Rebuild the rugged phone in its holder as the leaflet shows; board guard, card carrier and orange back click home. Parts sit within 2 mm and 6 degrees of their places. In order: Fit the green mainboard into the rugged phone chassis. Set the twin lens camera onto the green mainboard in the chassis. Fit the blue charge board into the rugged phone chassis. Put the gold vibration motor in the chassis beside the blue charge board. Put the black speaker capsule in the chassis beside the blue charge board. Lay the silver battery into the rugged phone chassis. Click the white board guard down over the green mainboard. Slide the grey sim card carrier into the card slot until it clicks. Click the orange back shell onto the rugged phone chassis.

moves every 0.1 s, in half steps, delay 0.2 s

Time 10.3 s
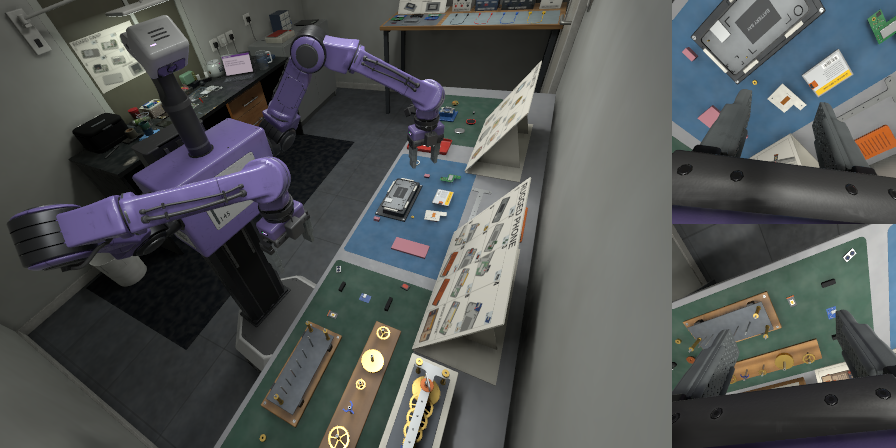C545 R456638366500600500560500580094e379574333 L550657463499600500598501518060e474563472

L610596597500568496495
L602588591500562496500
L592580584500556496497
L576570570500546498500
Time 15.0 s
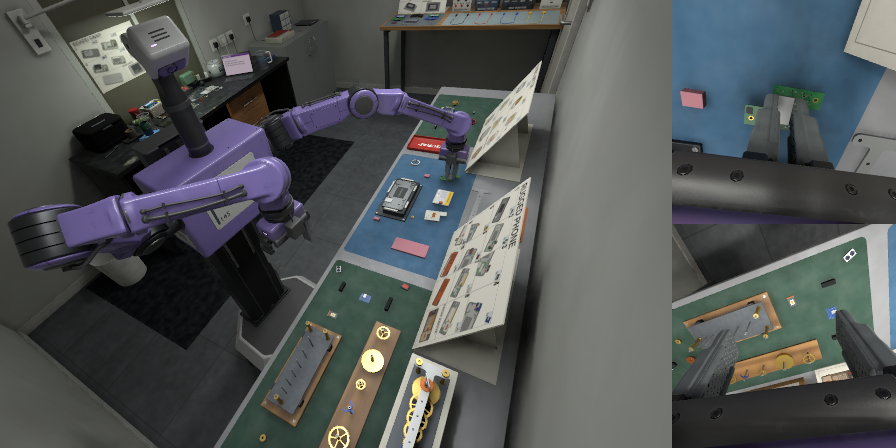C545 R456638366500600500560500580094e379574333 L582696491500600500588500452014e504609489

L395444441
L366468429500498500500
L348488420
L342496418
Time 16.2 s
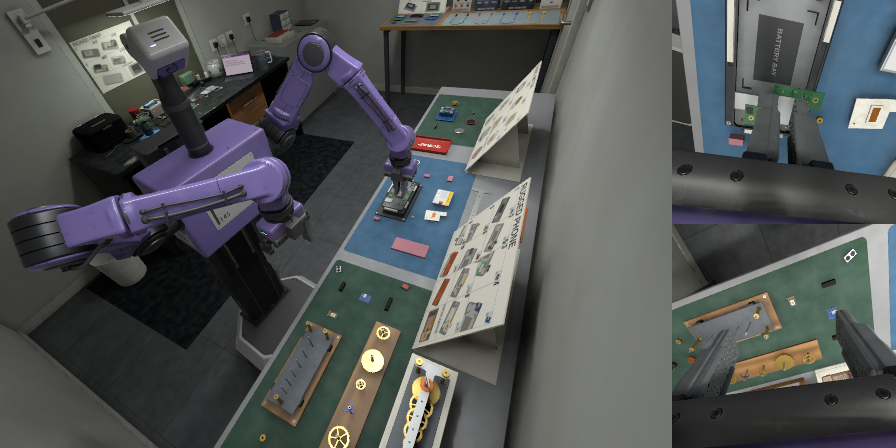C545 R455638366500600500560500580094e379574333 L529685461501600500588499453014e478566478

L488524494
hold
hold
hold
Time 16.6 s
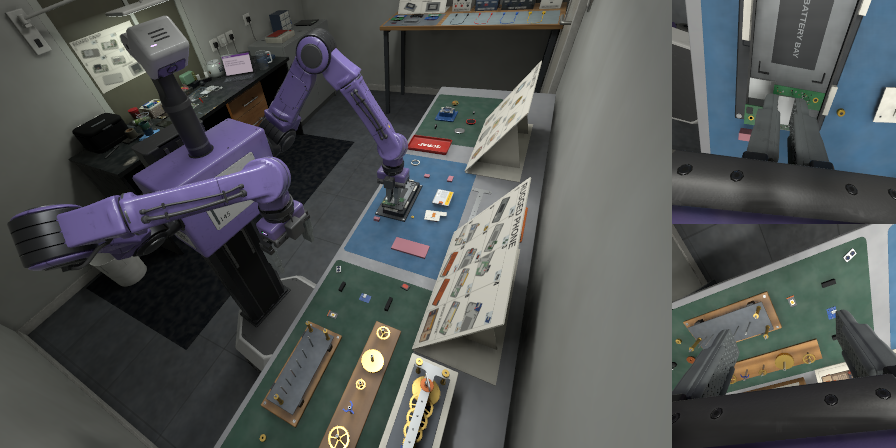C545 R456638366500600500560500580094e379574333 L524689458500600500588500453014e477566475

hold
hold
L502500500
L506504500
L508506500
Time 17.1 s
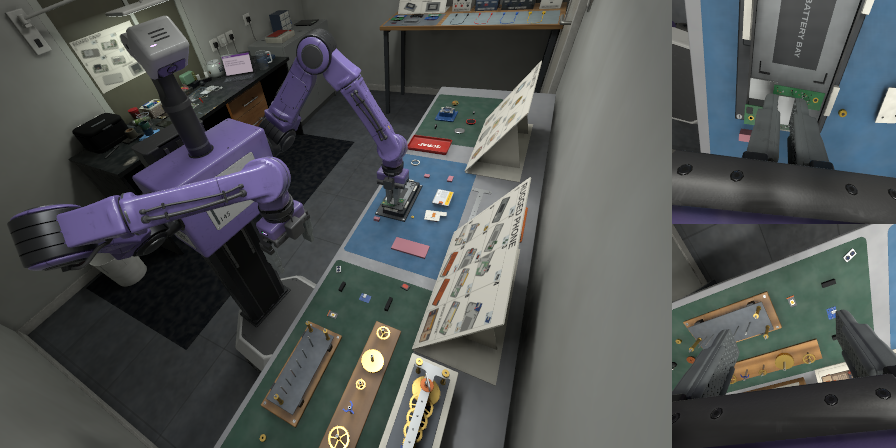C545 R456638366500600500560500580094e379574333 L523689458500600500588500453014e478566475

L506506500
L504506500
L502506500
L500508500
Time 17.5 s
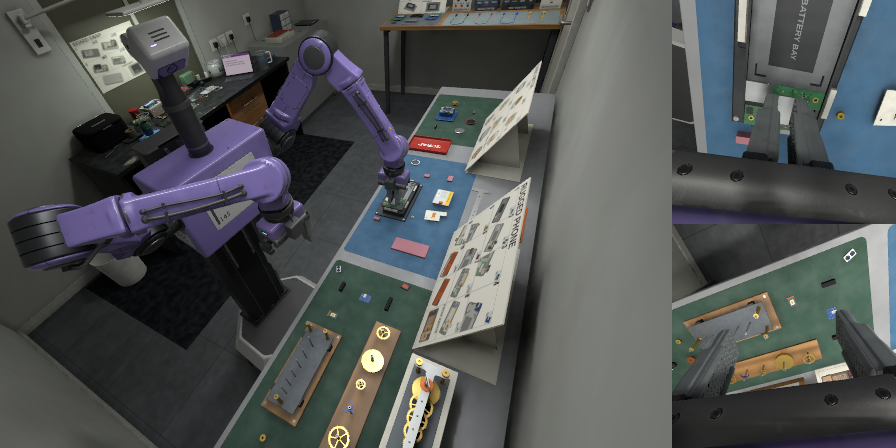C545 R456638366500600500560500580094e379574333 L524690458500600500588500453014e479567475

L500510500
L500512500
L500512500
L500512500
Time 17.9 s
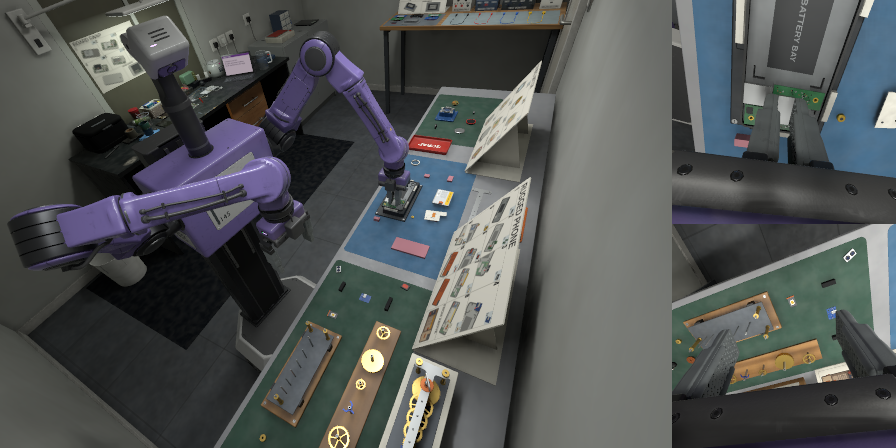C545 R455638366500600500560500580094e379574333 L525692458500600500588500453014e479567475

L500500500
hold
hold
hold
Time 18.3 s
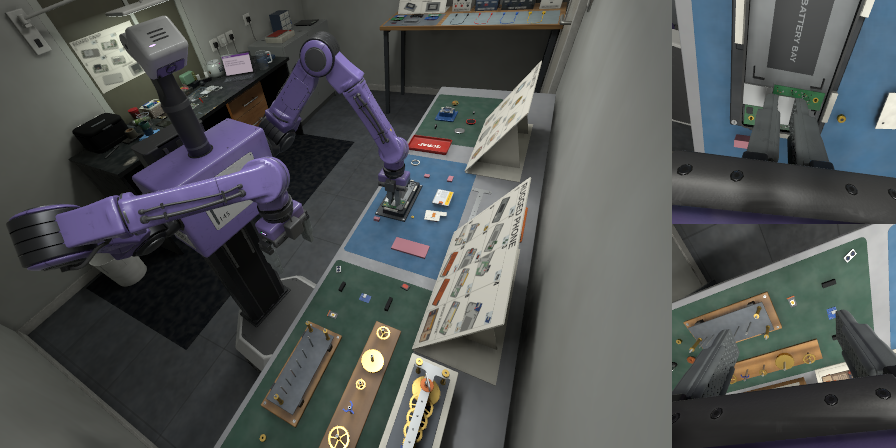C545 R455638366500600500560500580094e379574333 L525692458500600500588500453014e480568474

hold
hold
L500500500500500500510
L500500500500500500505
hold
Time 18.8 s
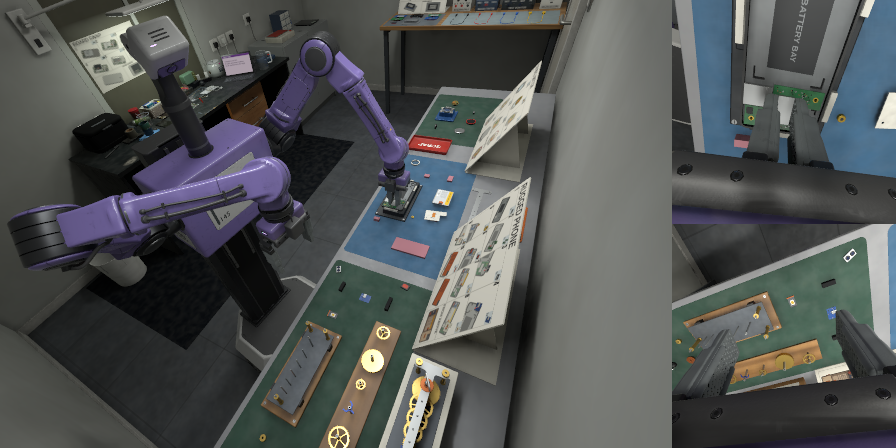C545 R455638366500600500560500580094e379574333 L525692458500600500588500453014e480568474

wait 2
L500498500
L500492500500500500508
L500480500
L500468500500500500519
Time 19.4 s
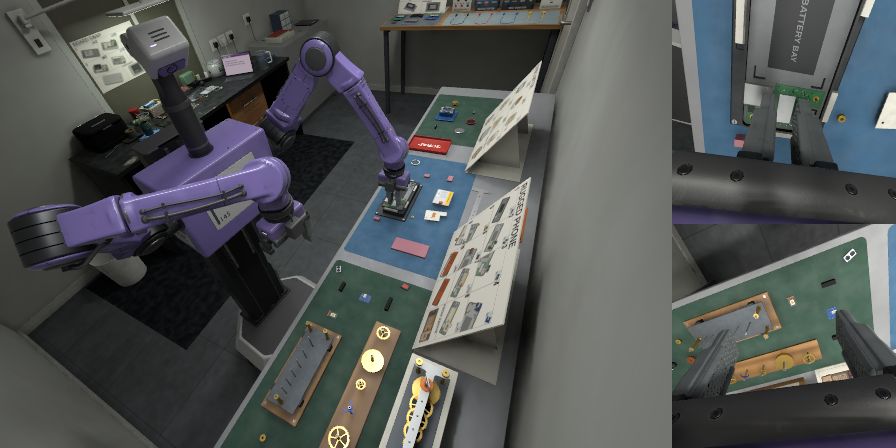C545 R456638366500600500560500580094e379574333 L525692458500600500588500453019e480567474

L500460500
L500458500
L500470500
hold
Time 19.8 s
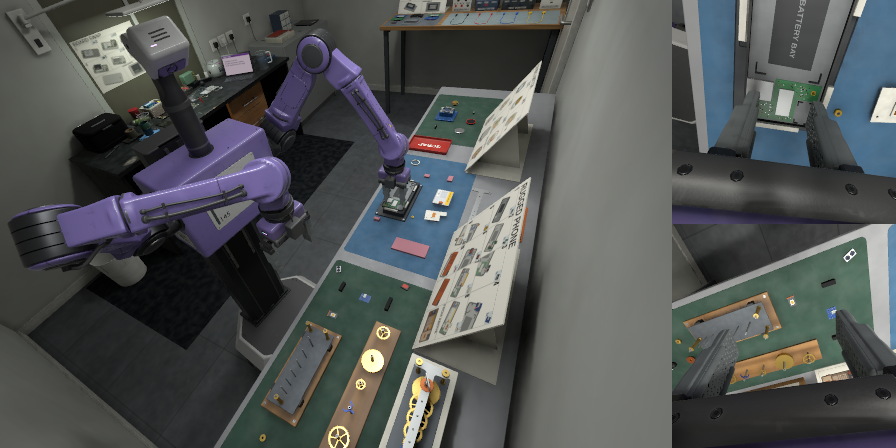C545 R456638366500600500560500580094e379574333 L525688458500600500588500453046e477565476

hold
L500498500
hold
hold
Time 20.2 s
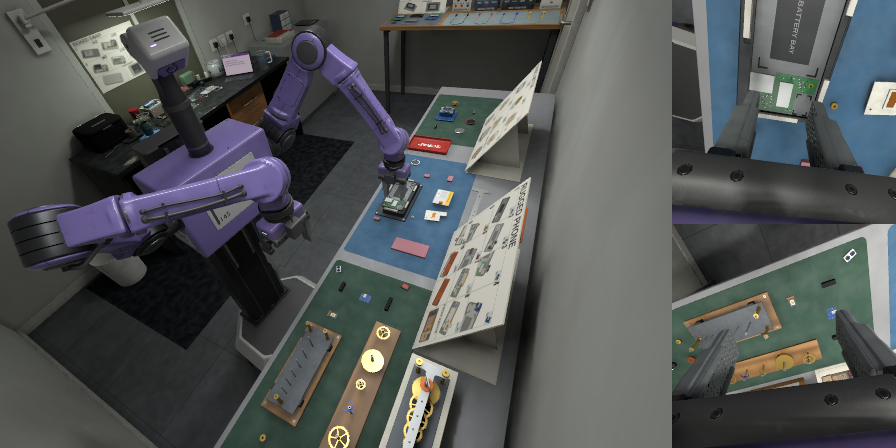C545 R456638366500600500560500580094e379574333 L525684458500600500588500453046e475564476

R484506486500514500500 L486500486500496500500
R469516469500528500500 L471500467500492500500
R443528447500548500500 L449500443500486500500
R424536428500564500500 L430498420500482500500
R410542416500578500500 L412498402500478500500
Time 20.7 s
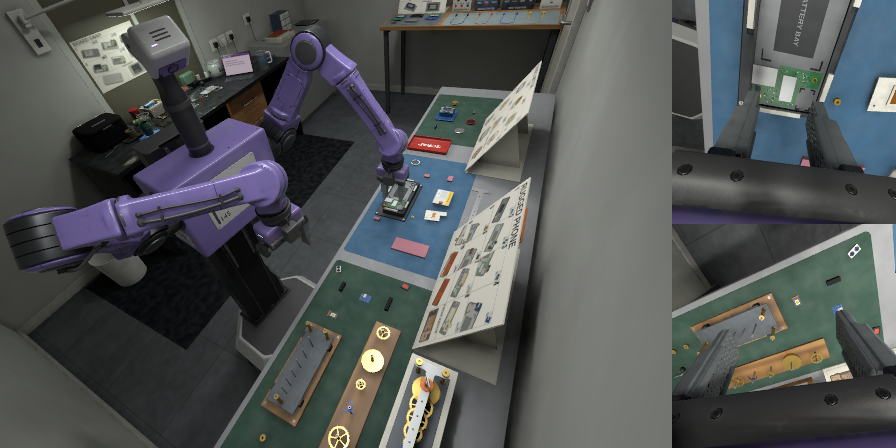C545 R453639363500600500567500574094e377575332 L522684456500600500589500455046e474563475

R402546407500586500500 L403500387500476500500
R398550405500590500500 L395500381500474500500
R396552403500592500500 L393502377500474500500e430494416
R394552403500592502500 L391502377498474502500e426500420
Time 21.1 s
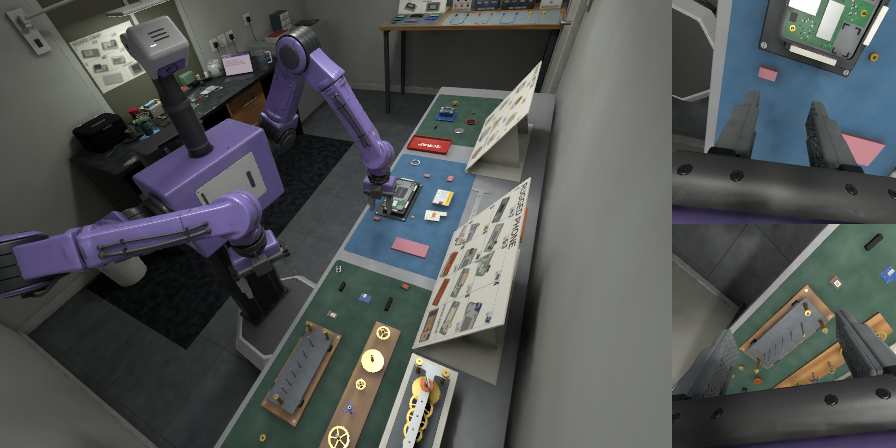C545 R440646350501600500591499541094e363579325 L510684440501600500594500466046e467561465

R394552403500592502500 L391502377498474502500
R394550403500592502500e382618481 L391502379498474502500e432508436
R396550405500592502500e386648485 L395502383498474502500e447510453
R400550407498588502500e398660495 L405504392498476502500e467510463
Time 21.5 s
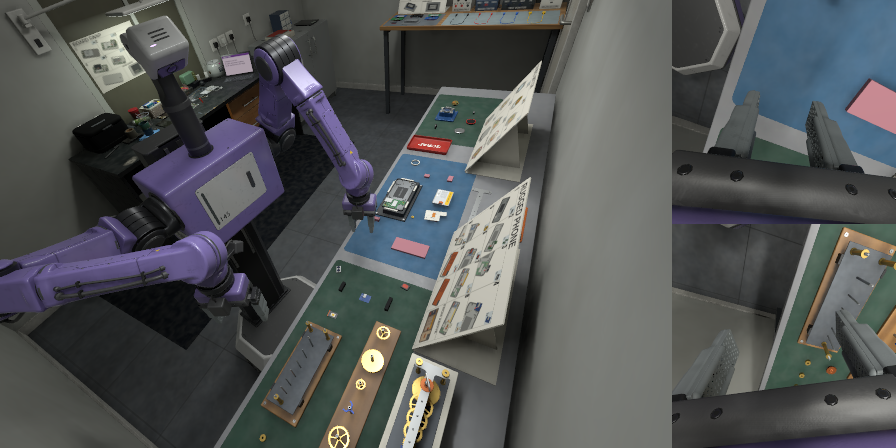C545 R423654334501600500600499492094e343589320 L493684421501600500598499480046e456560452

R406550414498584502500e412654512 L416508404498478502500e483514470
R416542422498576502500 L434518422498484502500e499518470
R428536434498566502500 L449528443500488502500e511522470
R441528446500552502500 L469536465e519522474
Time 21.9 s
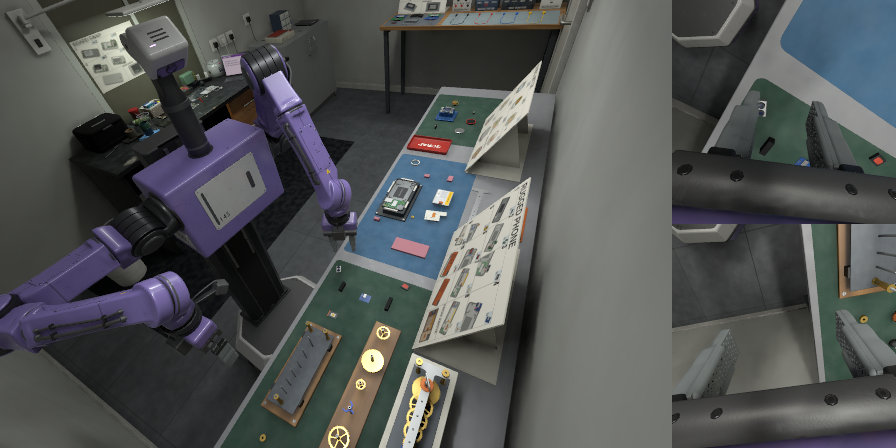C545 R408662320501600500585499448094e326613319 L478685404500600500600500493046e448562445

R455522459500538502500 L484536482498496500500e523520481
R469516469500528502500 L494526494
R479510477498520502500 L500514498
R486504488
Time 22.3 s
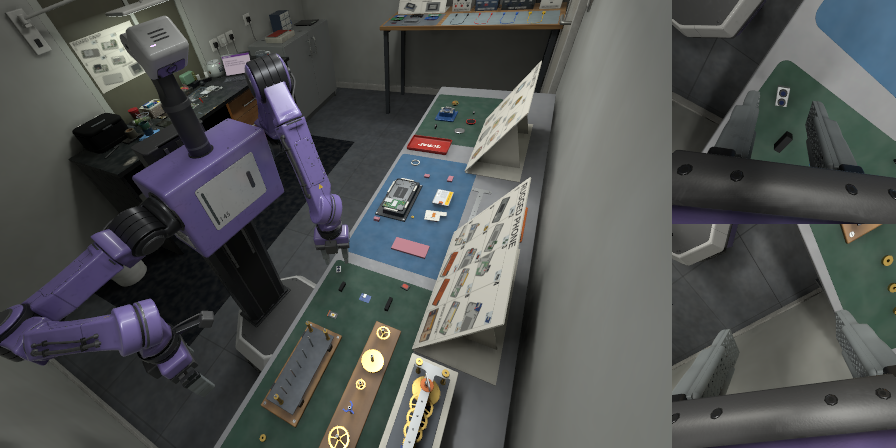C545 R399666311501600501567500426094e318628323 L473690398500600500600500497046e450566440

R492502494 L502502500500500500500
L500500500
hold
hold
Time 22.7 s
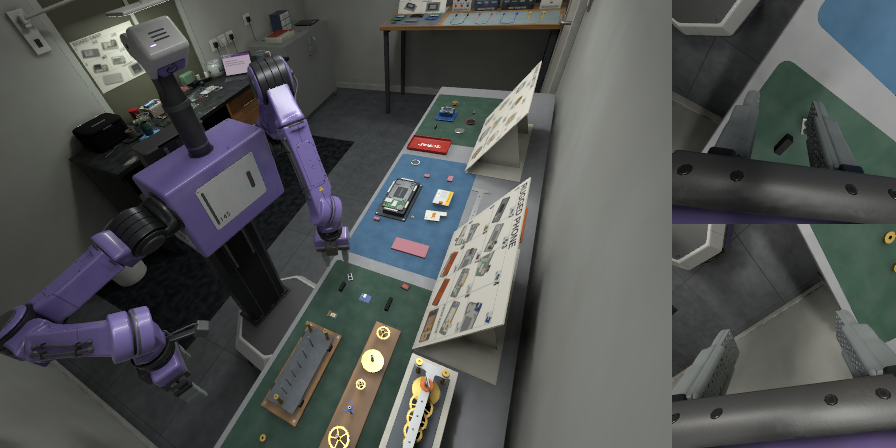C545 R397667309500600500562500422094e317631324 L473691398500600500600500497046e452566439

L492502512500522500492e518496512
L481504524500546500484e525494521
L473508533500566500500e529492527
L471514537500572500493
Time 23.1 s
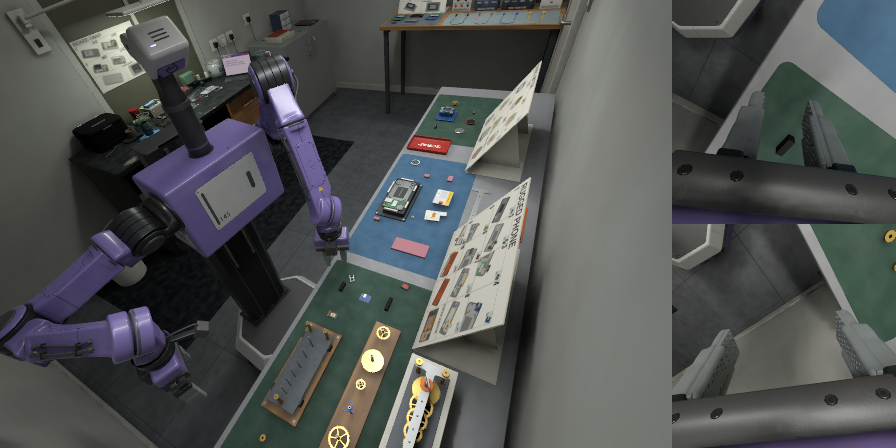C545 R397667309500600500562500422094e317631324 L473691398500600500600500492030e452566440

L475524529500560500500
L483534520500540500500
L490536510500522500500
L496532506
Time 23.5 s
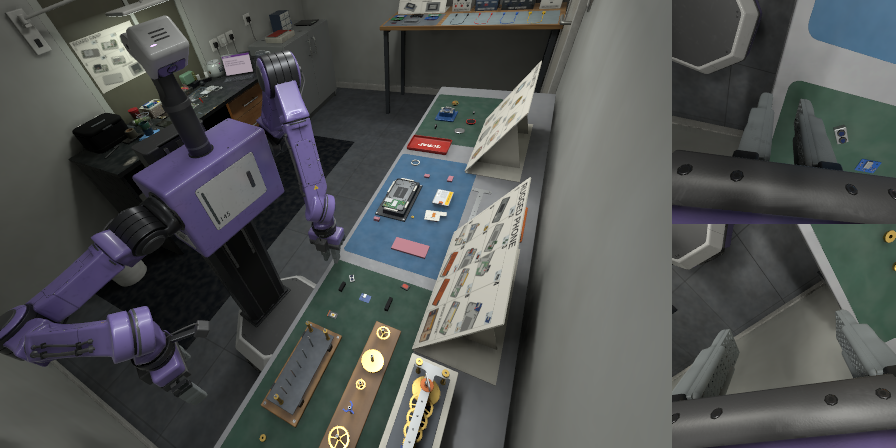C545 R397667309500600500562500422094e317631324 L469694404500600500591500458023e456565443

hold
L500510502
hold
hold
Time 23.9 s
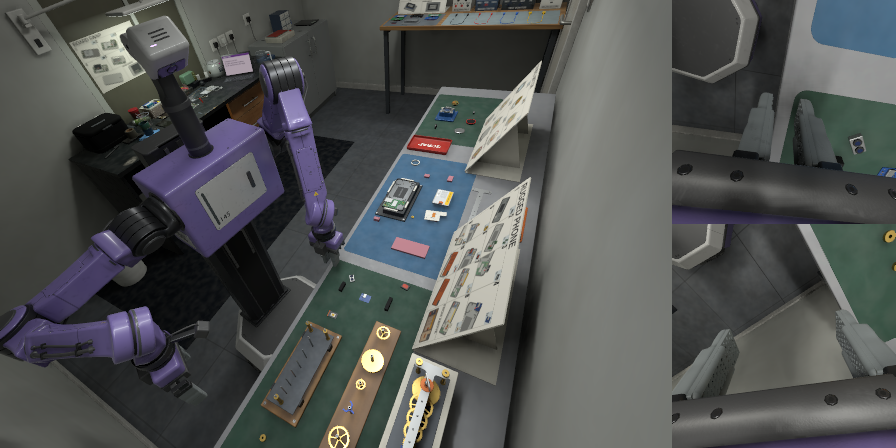C545 R397667309500600500562500422094e317631324 L468699404500600500588500452023e458568440

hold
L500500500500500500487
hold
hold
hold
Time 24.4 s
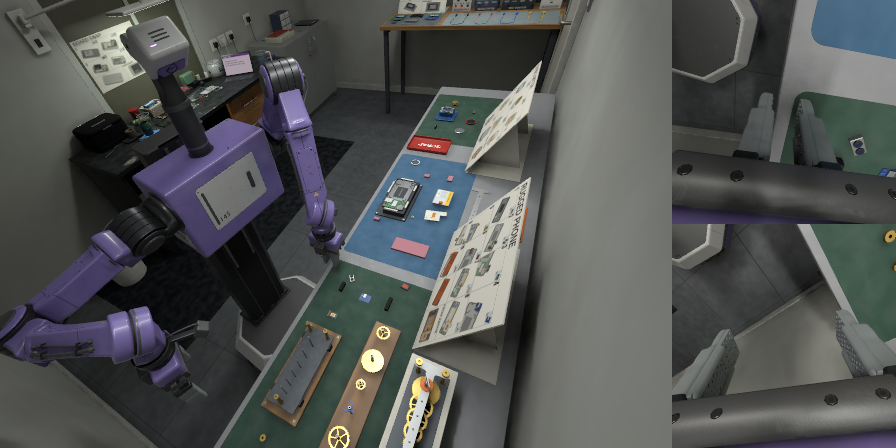C545 R397667309500600500562500422094e317631324 L468699404500600500588500452011e458568440

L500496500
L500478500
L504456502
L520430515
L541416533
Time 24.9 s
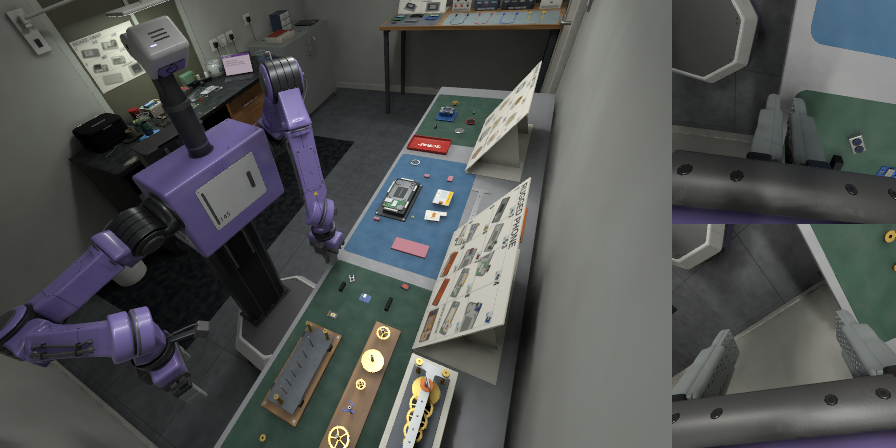C545 R397667309500600500562500422094e317631324 L468697404500600500588500452010e457568441

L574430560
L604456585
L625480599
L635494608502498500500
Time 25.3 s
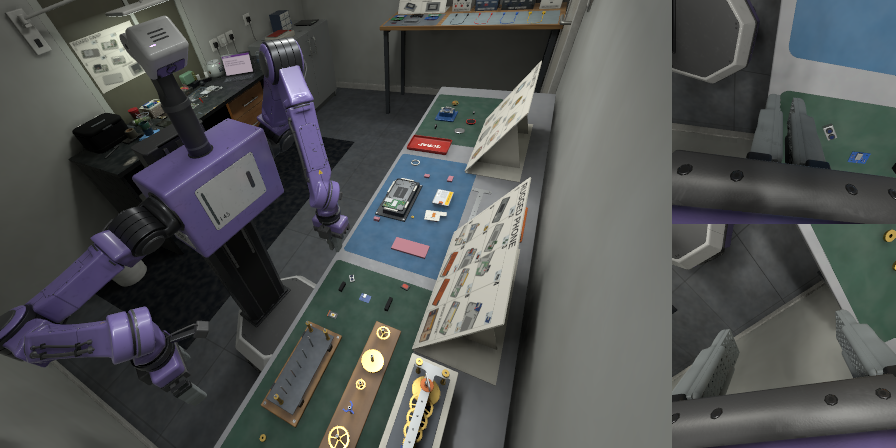C545 R397667309500600500562500422094e317631324 L475686410500600499588499452010e458561452

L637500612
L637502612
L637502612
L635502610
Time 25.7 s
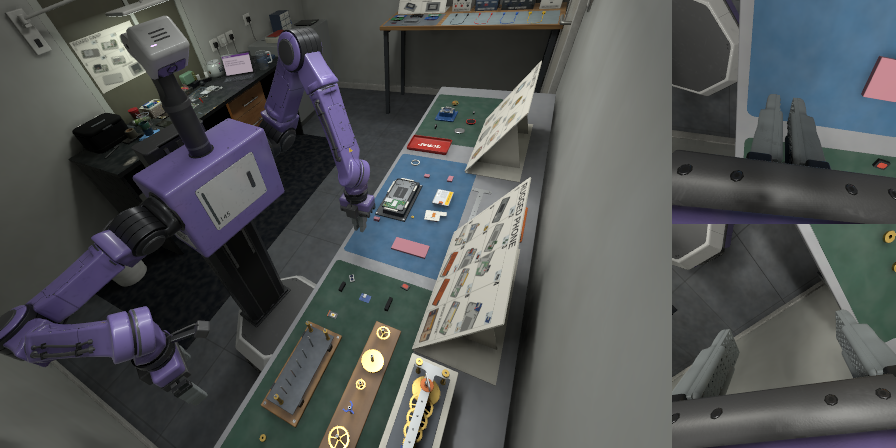C545 R397667309500600500562500422094e317632324 L496684426500600499588500453010e468561467

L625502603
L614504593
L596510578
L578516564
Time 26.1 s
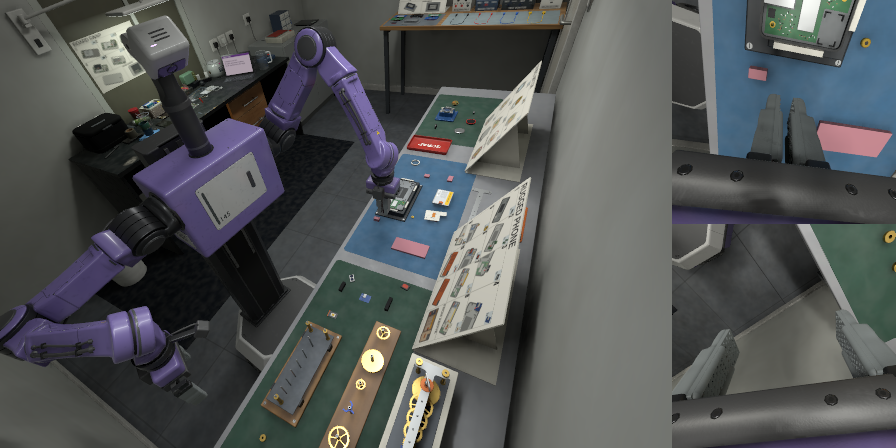C545 R397667309500600500562500422094e317632324 L516684443500600499588500453010e476565480

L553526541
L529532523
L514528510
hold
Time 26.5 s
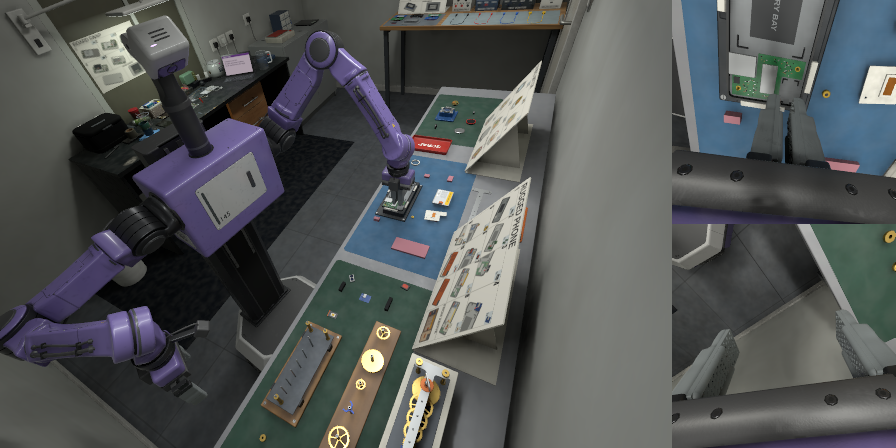C545 R397667309500600500562500422094e317631324 L527687452500600500588500453010e482569487

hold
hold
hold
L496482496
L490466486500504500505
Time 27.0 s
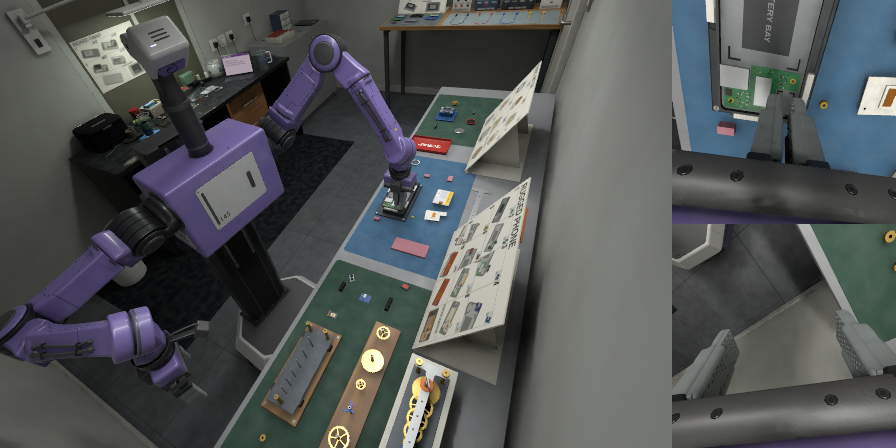C545 R397667309500600500562500422094e317631324 L529690453500600500588500453010e484571486

L471464459500516500500
L452474429500530500510
L433486400500544500500
L419494380500552500507
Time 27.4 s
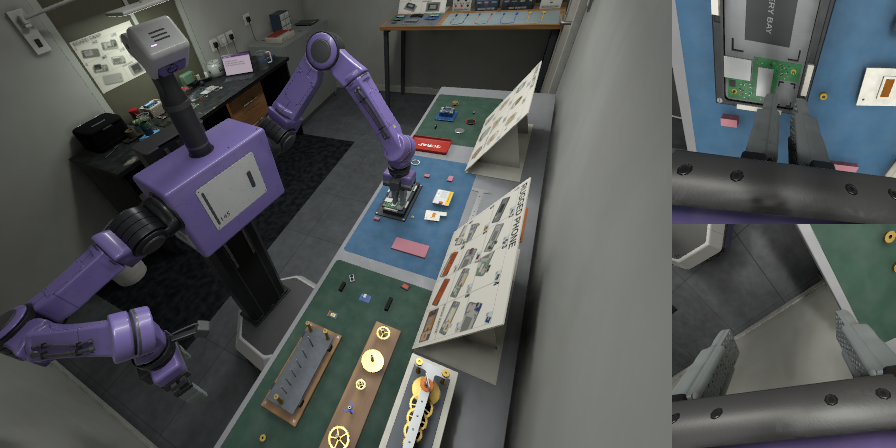C545 R397667309500600500562500422094e317631324 L527686451500600500587500451015e482569487

L411498370500556500500
L407500366500558500506
L405500364500558502500
L406500362498558502507
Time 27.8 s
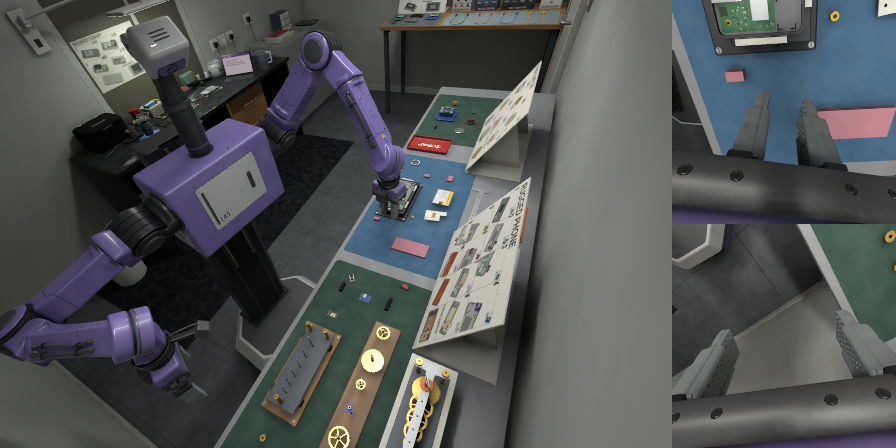C545 R397667309500600500562500422094e317631324 L516684434501600500572500430029e480567478

L407500364498558502500
L409500370498556502504
L417500380498552500500
L425500392498546500503
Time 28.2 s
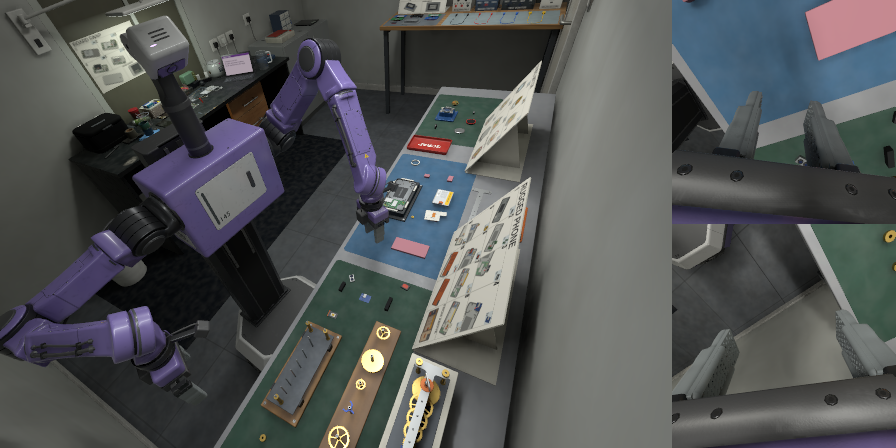C545 R397667309500600500562500422094e317631324 L502684413500600500547500412042e479569466

L436502408498540500500
L448504425498532502500
L463514447500522502500
L479520467500514500500
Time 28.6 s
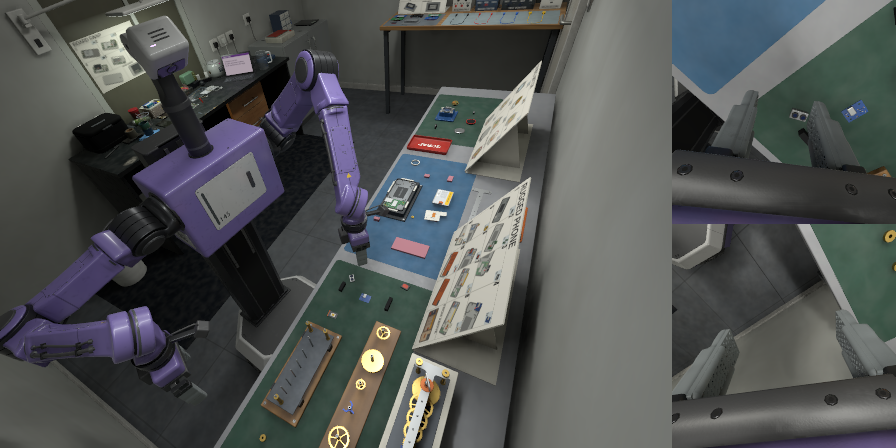C545 R397667309500600500562500422094e317631324 L489684393501600500519500402049e477572452

L490520484
hold
hold
L500500500
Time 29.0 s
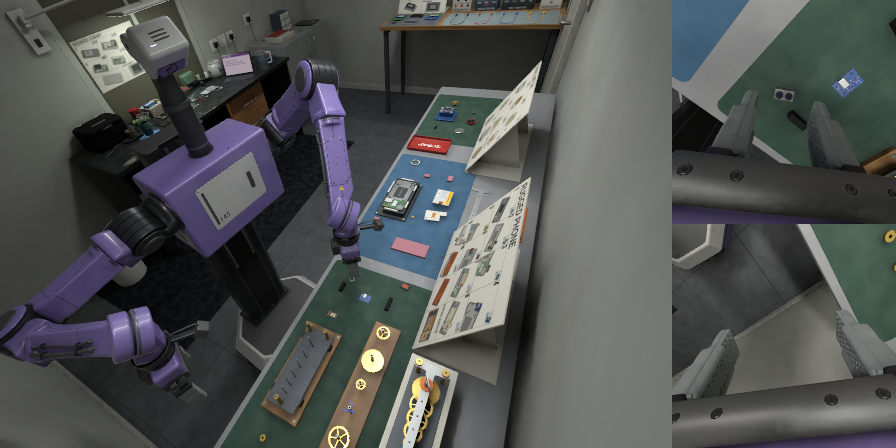C545 R397667309500600500562500422094e317631324 L485687388500600501511501401049e477575449

hold
hold
L500518502500500500492
L500536502500500500484
L502552502
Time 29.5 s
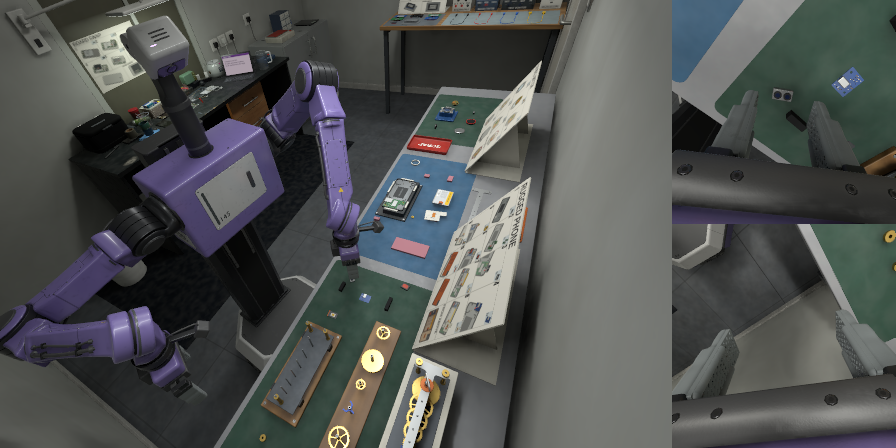C545 R397667309500600500562500422094e317631324 L485688387500600500511500401041e477575448

L502556500
L502550500
L500538500
L500522502
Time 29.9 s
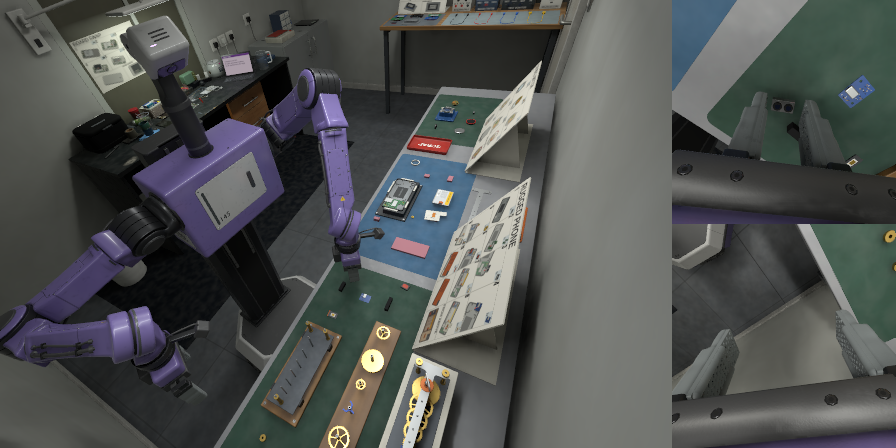C545 R397667309500600500562500422094e317631324 L485695388500600500511500401033e478578445

hold
L500504502
hold
hold
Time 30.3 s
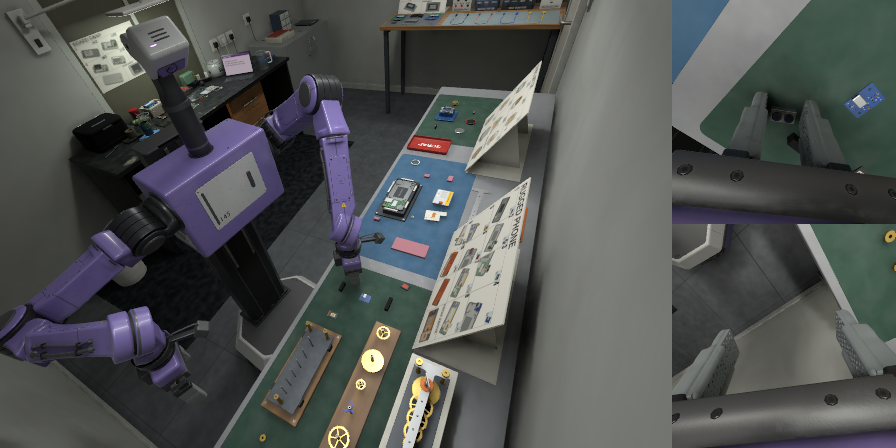C545 R397667309500600500562500422094e317631324 L485699388500600500511500401033e478581443

hold
L500500500500500500486
hold
hold
hold
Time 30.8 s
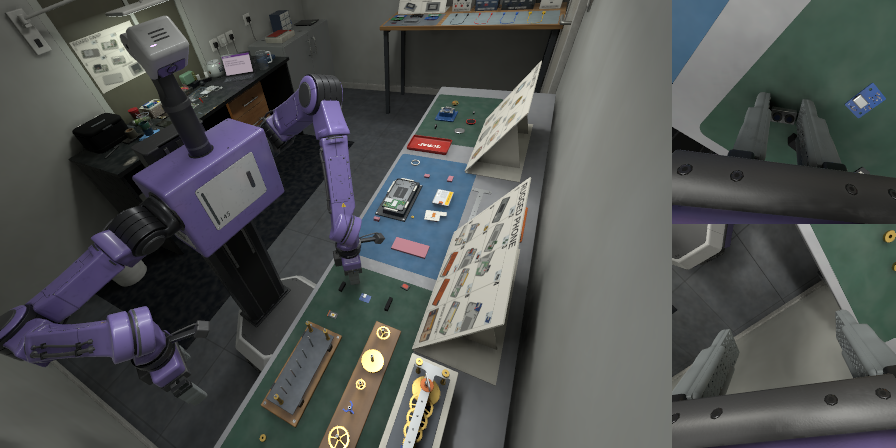C545 R397667309500600500562500422094e317631324 L485699388500600500511500401023e478581443

L500488500
L500468500
L508440512498502500500
L521418531500508500500
L544418561500516502500
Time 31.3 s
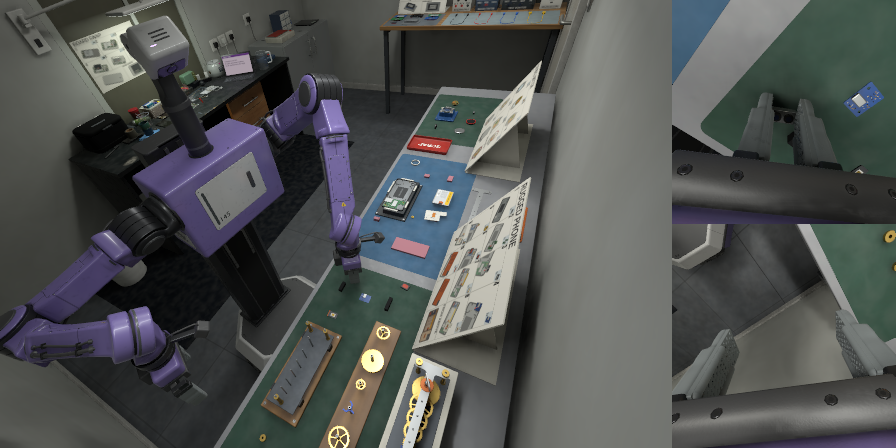C545 R397667309500600500562500422094e317631324 L485697388500600500511500401023e478580443

L568442598500526502500
L587470624500532502500
L596490639500536500500
L600498643502538500500
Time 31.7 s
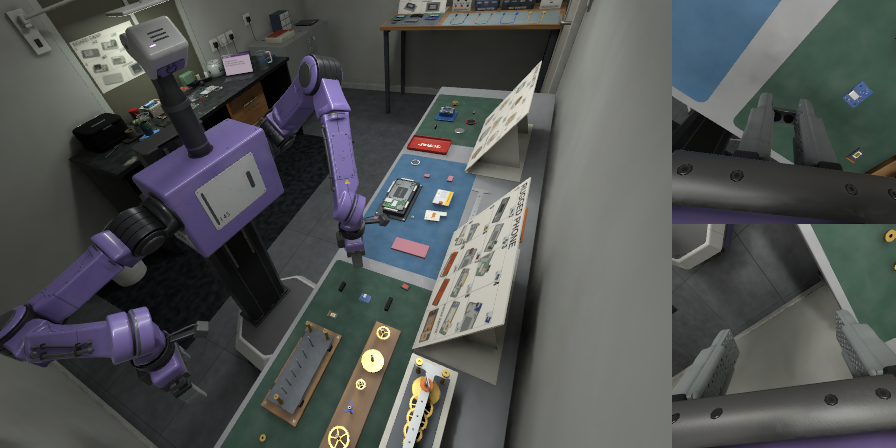C545 R397667309500600500562500422094e317631324 L491686395500600499504499400023e480573456

L600500645502540500500
L600502647502540500500
L600502645502538498500
L596504639502536498500
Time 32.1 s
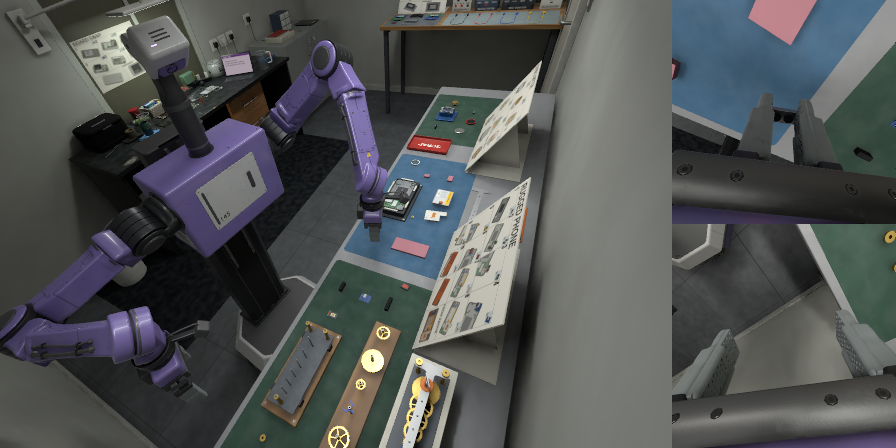C545 R397667309500600500562500422094e317631324 L506684417500600499484499401023e487574478

L589502628502534498500
L577506612502530500500
L566512594502524500500
L548522569502518500500
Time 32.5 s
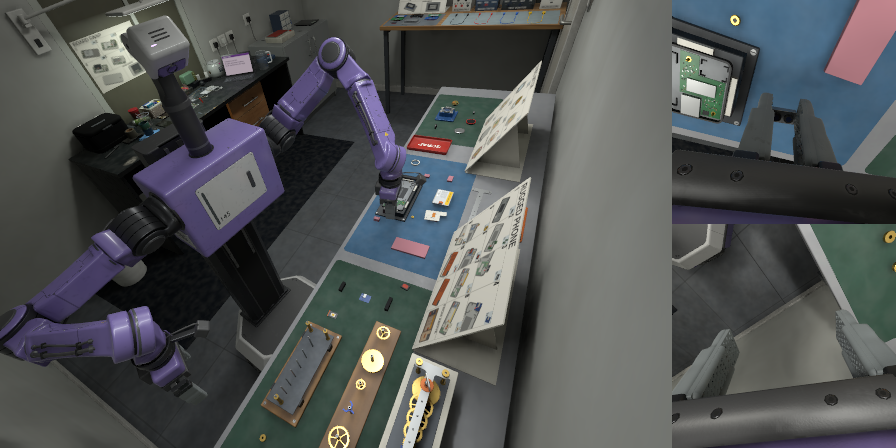C545 R397667309500600500562500422094e317631324 L521684439500600499465499407023e489580499

L531532541
L515530520
L506522506500502498500
hold
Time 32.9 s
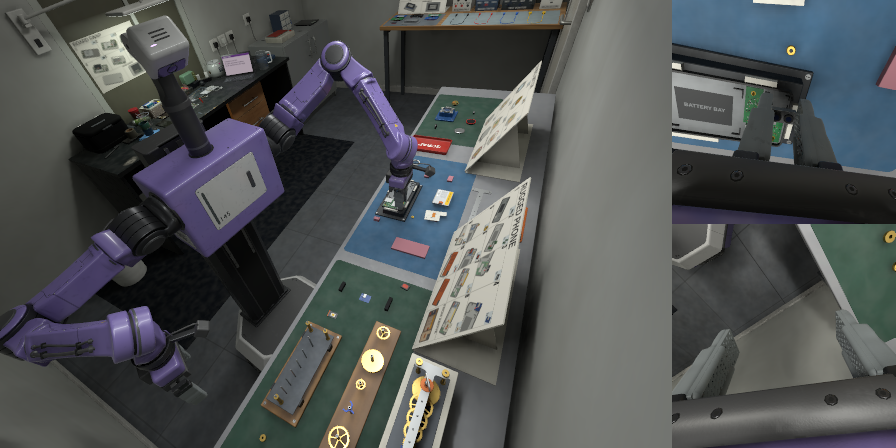C545 R397667309500600500562500422094e317631324 L529687451499600500454499411023e489585509

hold
hold
hold
hold
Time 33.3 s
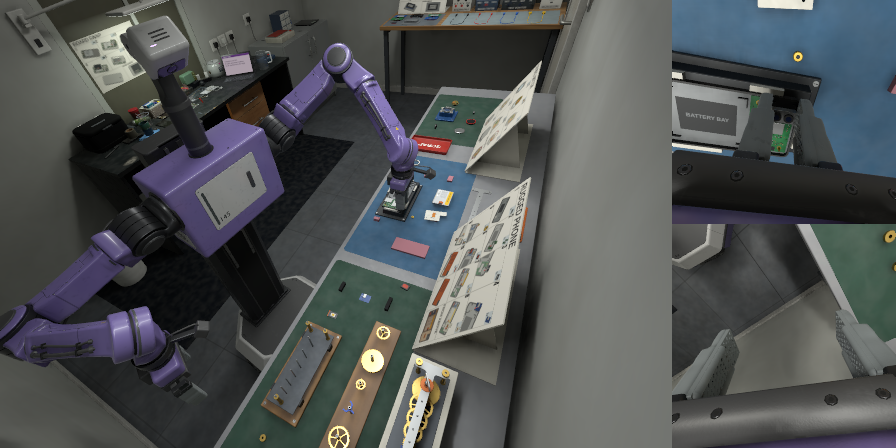C545 R397667309500600500562500422094e317631324 L530690452500600500453500412023e490587508

L500502502
L500504502
L500508502
L500510500
L500512500
L500512500
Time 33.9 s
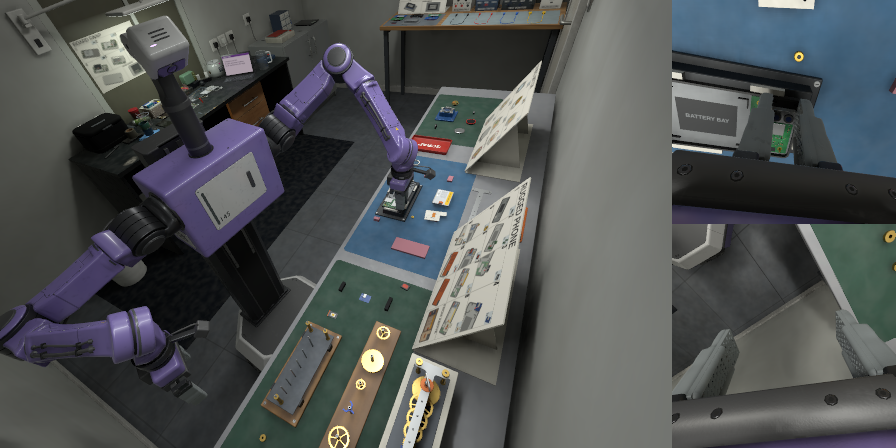C545 R397667309500600500562500422094e317631324 L530690452500600500453500412023e490587508

L500512500
L500510500
L502500500
L500500500
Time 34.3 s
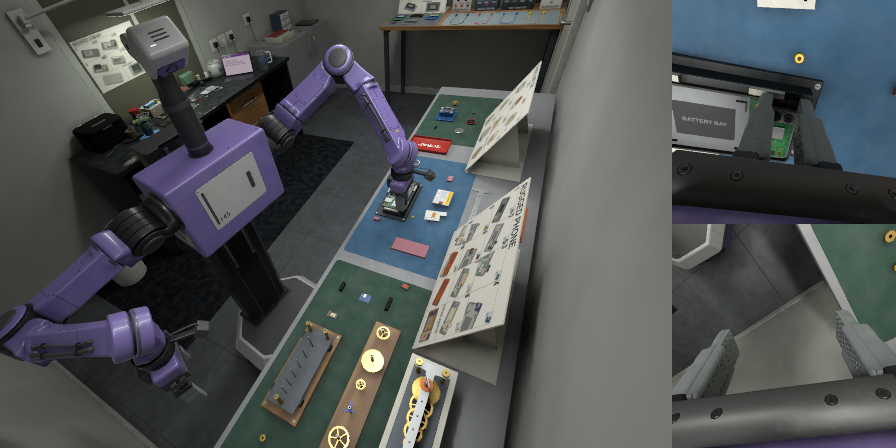C545 R397667309500600500562500422094e317631324 L530691452501600500453500412023e491587508

hold
hold
hold
hold
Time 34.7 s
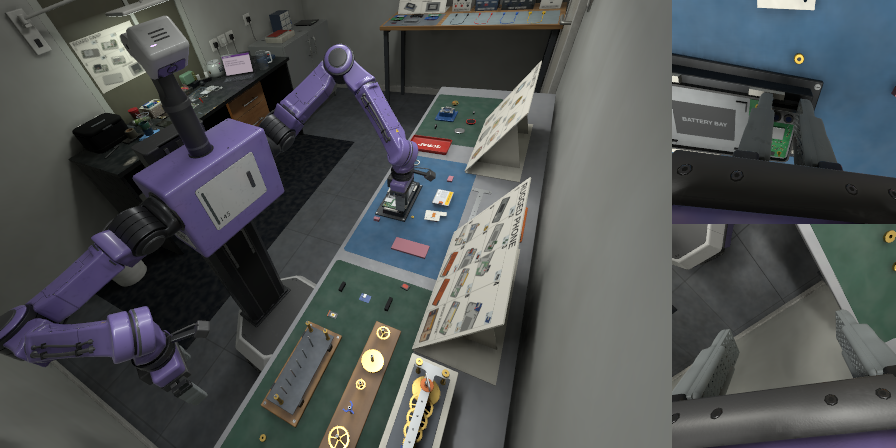C545 R397667309500600500562500422094e317631324 L530691452500600500453500412023e491587508

L500500500500500500510
L500500500500500500505
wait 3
L502498502
L502494502500500500508
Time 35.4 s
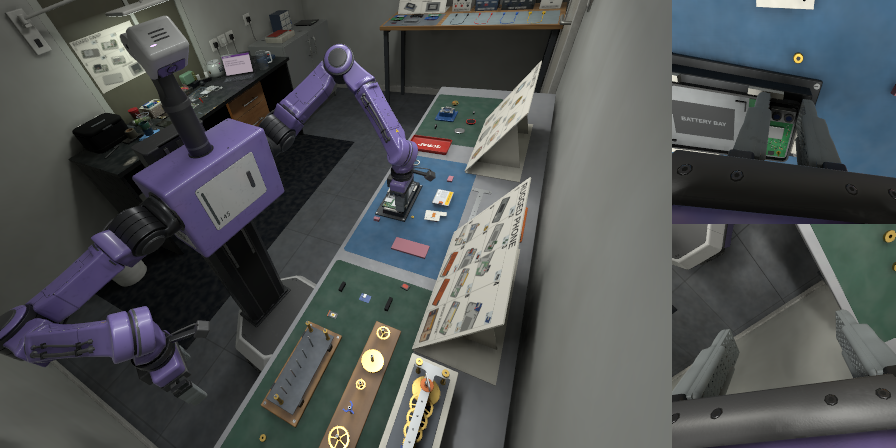C545 R397667309500600500562500422094e317631324 L530691452500600500453500412028e491587508

L502486502
L504474506502500500515
L504464506
L504458506
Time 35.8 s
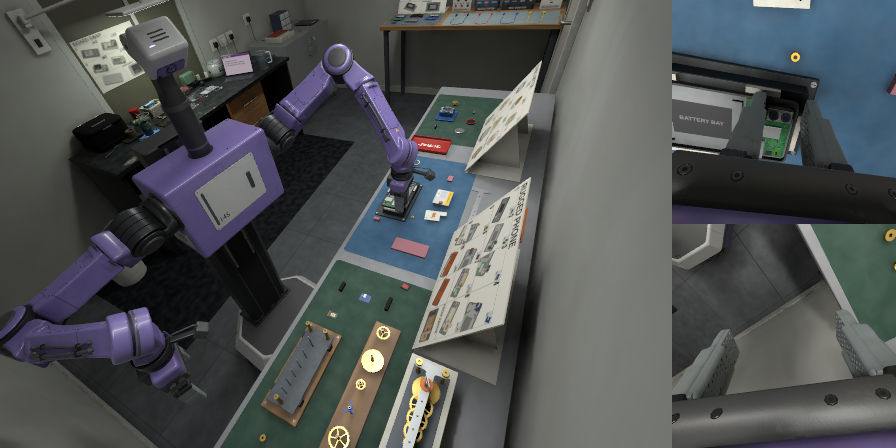C545 R397667309500600500562500422094e317631324 L529690451500600499453499412047e490587508

L500464502
hold
hold
hold
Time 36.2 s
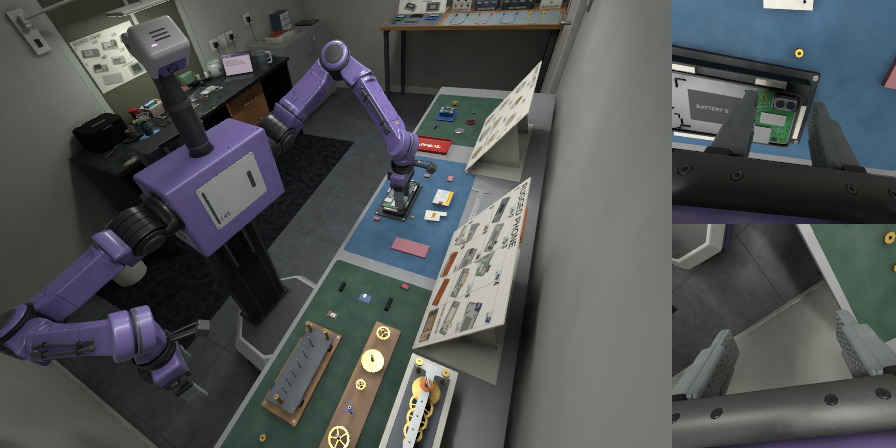C545 R397667309500600500562500422094e317631324 L530684453500600500454500411050e488585510

hold
L491500480500488500500
L477500455500474500500
L460500421500456500500
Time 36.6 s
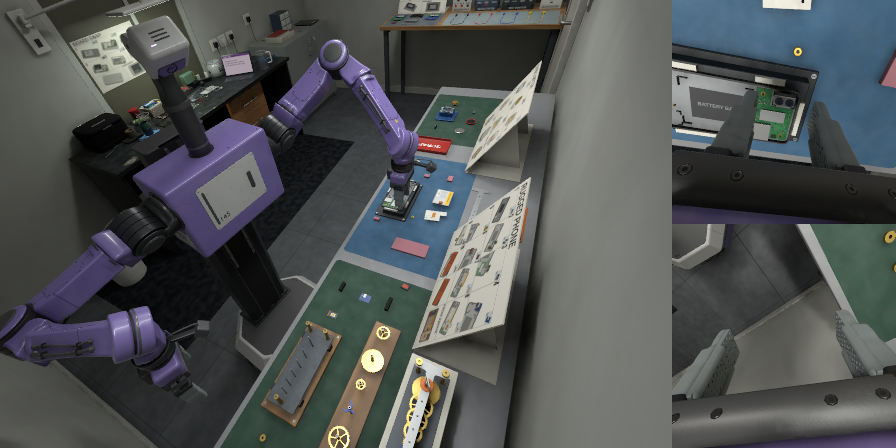C545 R397667309500600500562500422094e317631324 L530684453500600500454500411050e488584510

L447500393500440500500
L433500368500426500500
L424502352500418500500
L418502344500412500500
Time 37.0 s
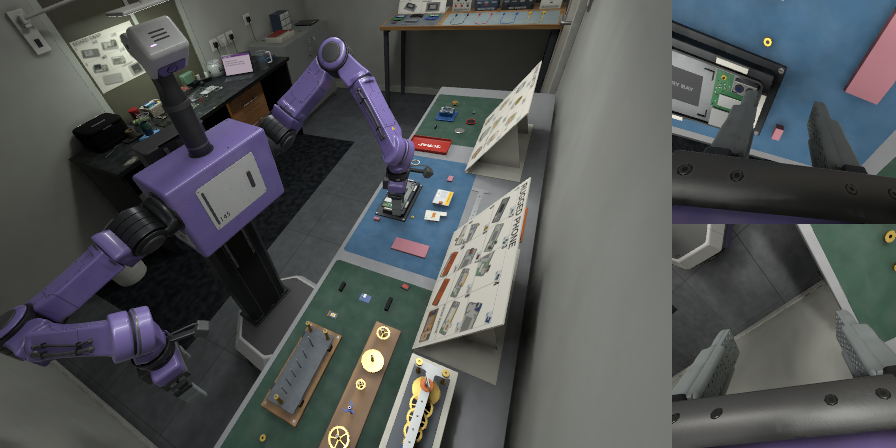C545 R397667309500600500562500422094e317631324 L524684440500600500476500403050e488580500

L416502340498410500497
L416502338498408500500
L416502338498408500500
L416502340498410500500
